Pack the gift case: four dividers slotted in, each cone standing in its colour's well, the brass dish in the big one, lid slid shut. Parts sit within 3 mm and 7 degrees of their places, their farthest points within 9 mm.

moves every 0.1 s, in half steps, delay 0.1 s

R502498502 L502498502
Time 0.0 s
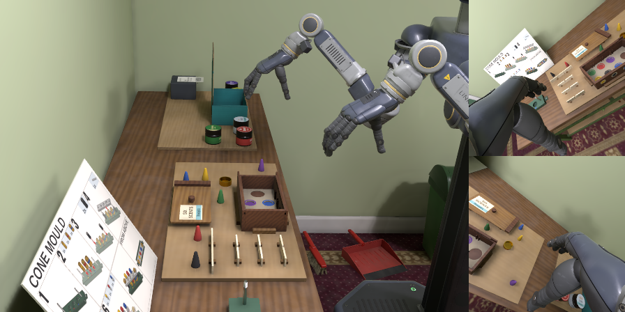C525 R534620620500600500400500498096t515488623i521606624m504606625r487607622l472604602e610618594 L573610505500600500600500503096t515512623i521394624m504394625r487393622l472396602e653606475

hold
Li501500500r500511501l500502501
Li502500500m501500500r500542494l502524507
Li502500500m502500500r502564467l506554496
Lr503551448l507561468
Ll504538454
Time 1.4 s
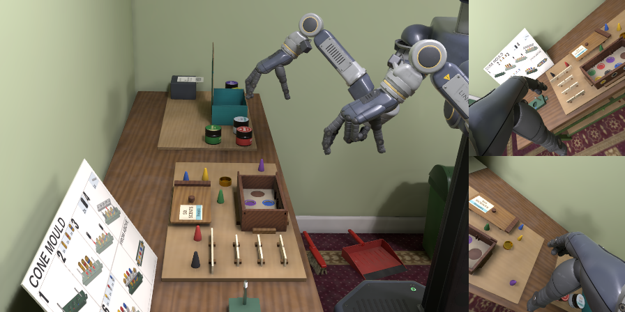C525 R534620620500600500400500498092t515488623i519606624m504584623r487590622l472598605e610617594 L573610505500600500600500503096t515512623i523394624m506394625r490460567l479461560e653606474

Ri498500500m502482469r502476456l505461455
Rr501496479l501489465
Rm500499493l500501483
Rr500500498
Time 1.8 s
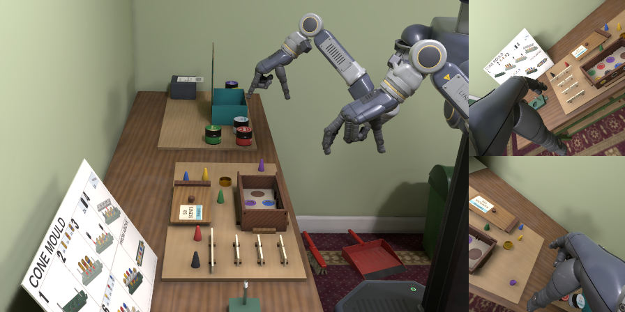C525 R534620620500600500400500498071t515488623i516605624m506544579r490539571l479538566e610617594 L573610505500600500600500503096t515512623i523394624m506394625r490460567l479461560e653606474

Rr500501496l501500497 B503503500
B509512501
Rr500500498 B518523501
R497502493r500500499 L497504493 B526533501
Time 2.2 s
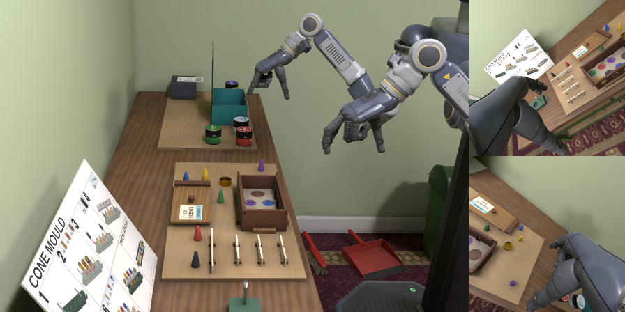C525 R533619619500600500400500498072t515488623i516605624m506543575r490540567l479539560e609617592 L572609504500600500600500503096t515512623i523394624m506394625r490460567l479461560e651606472

B532541502
B536546502
B537547502
B535545502
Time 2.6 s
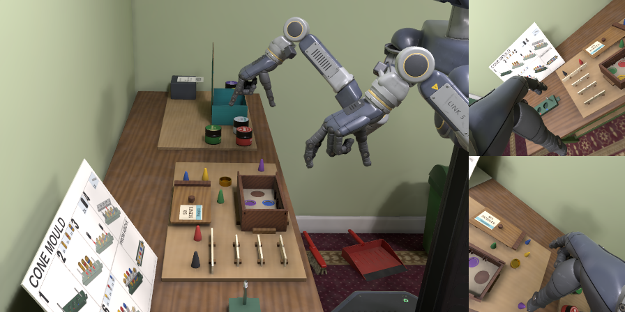C525 R520620600501600500400501497072t515488623i516605624m506543575r490540566l479539560e596618574 L559610485500600500600500503096t515512623i523394624m506394625r490460567l479461560e639606455

B531541502
B526534502
B519524501
B510512501
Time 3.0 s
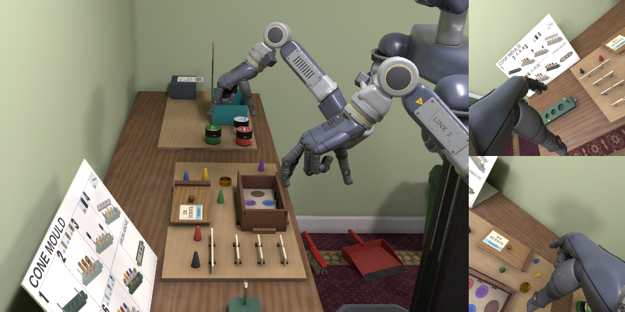C525 R506620580501600500400501497072t515488623i516605624m506543575r490540566l479539560e582618555 L546610466500600501600500504096t515512623i523394624m506394625r490460567l479461560e627605437

hold
hold
hold
hold
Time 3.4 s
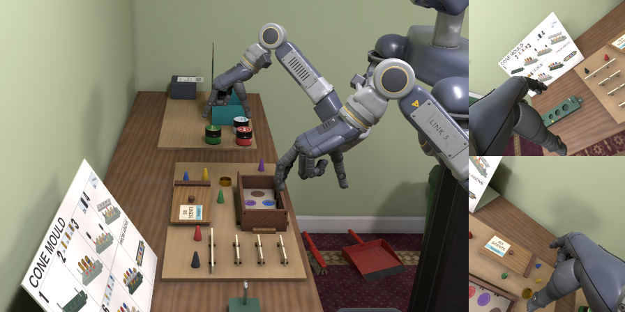C525 R504620578500600500400500497072t515488623i516605624m506543575r490540566l479539560e580617552 L545610464500600500600500504096t515512623i523394624m506394625r490460567l479461560e624605433

hold
hold
hold
hold
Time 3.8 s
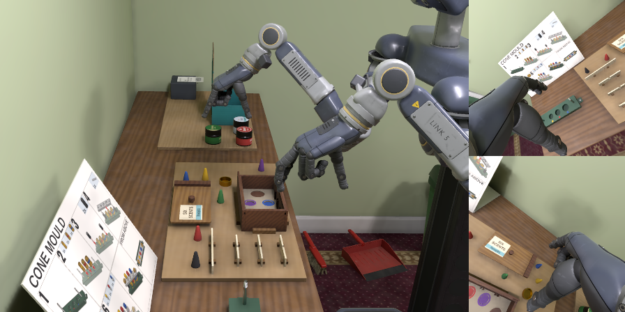C525 R504620577501600500400501496072t515488623i516605624m506543575r490540566l479539560e580618552 L544610463500600501600500504096t515512623i523394624m506394625r490460567l479461560e624606434

hold
hold
hold
R498496502500500502500
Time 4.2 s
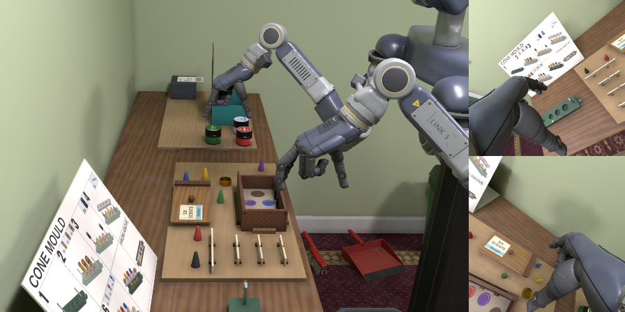C525 R504620577500600500400500496072t515488623i516605624m506543575r490540566l479539560e580618552 L545610463500600500600500504096t515512623i523394624m506394625r490460567l479461560e624606433

R495488503497500506500e493502505
R491478503492498509500e486504510
R485472504492498513500e484502511
R481464505491498517500e479504517
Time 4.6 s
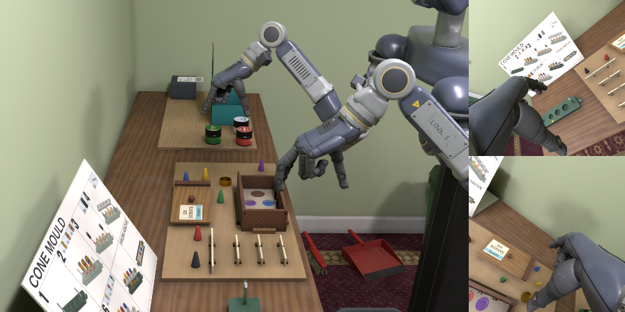C525 R502617577497600498400497496072t515488623i516605624m506543575r490540566l479539560e579618553 L544610463500600500600500504096t515512623i523394624m506394625r490460567l479461560e624606433

R479452507488496520500e472508524
R478444510490494525500e467506529
R475434516491494529500e464510534
R476426520493494531500e456514547
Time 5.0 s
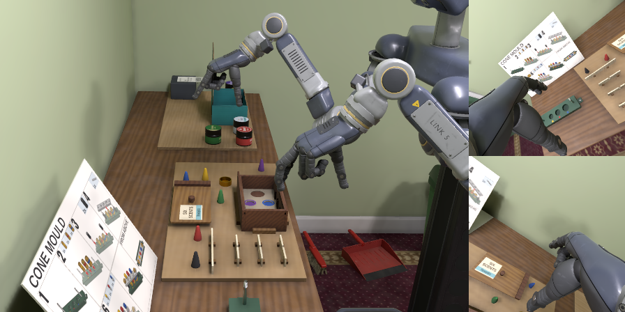C525 R497608578482598491402482494072t515488623i516605624m506543575r490540566l479539560e573619558 L544610463500600500600500504096t515512623i523394624m506394625r490460567l479461560e624606433

R480422523496492534500e449516560
R486422520500490535500e450516567
R491426515503486533500e451516575
R498430510505482531500e454516581
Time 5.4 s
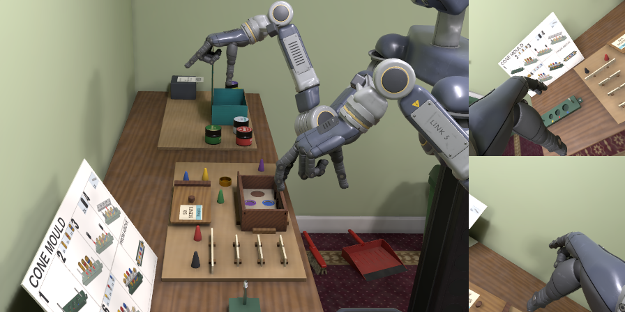C525 R491591581460591487410458489072t515488623i516605624m506543575r490540566l479539560e563622570 L544610463500600500600500504096t515512623i523394624m506394625r490460567l479461560e624606434

R507440509509482530500e458516590
R510452512512484526500e463516599
R513464518511488520500e468512606
R513478529510492514500e475508609
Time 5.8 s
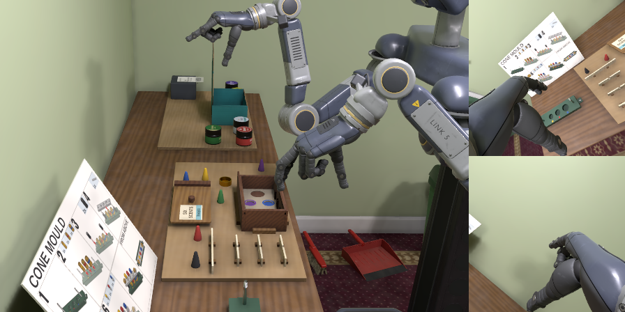C525 R491577583442581487423441475072t515488623i516605624m506543575r490540566l479539560e553625590 L544610463500600501600500504096t515512623i523394624m506394625r490460567l479461560e625606434

R512490535510496510500e483504611
R512504535511498504500e493504616
R513520533512498498500e502502618
R515534533511498494500e514502612
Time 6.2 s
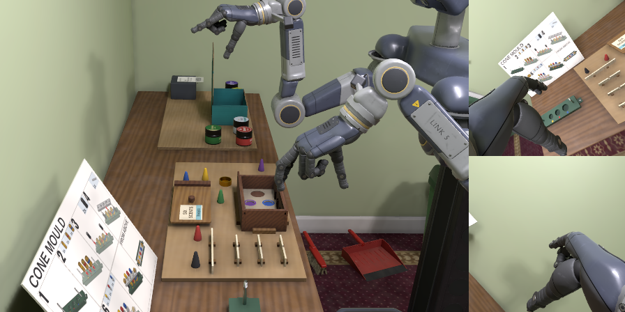C525 R493575590437577493429438466072t515488623i516605624m506543575r490540566l479539560e549626614 L544610463500600501600500504096t515512623i523394624m506394625r490460567l479461560e624606434

R514550535512498488500e524504610
R516562537511498484500e533502607
R518572539508500479500e540502602
R522580540506502475500e545500593
